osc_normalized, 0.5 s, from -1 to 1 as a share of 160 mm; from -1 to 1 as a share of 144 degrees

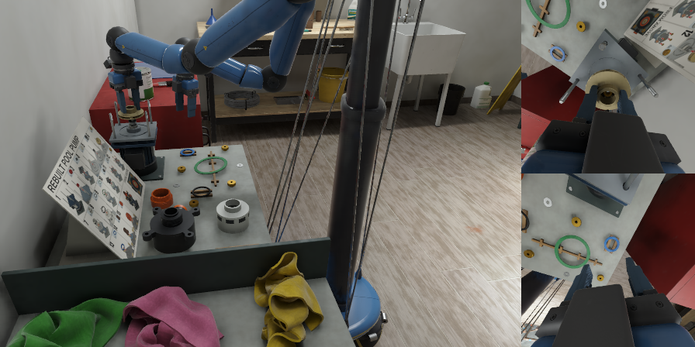R 489 -175 193, 8 2 -100, 78 -63 5, 63. L 639 -45 245, 1 0 -100, 68 73 0, 38. Base. Camera 49 1148 724, 10 -86 -50, -99 -12 1

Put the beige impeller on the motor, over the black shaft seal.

[0.000, 0.000, 0.000, 0.000, 0.000, 0.000, -0.34, 0.002, 0.000, -0.011, 0.000, 0.000, 0.000, 0.35, 0.000, 0.000, 0.000]
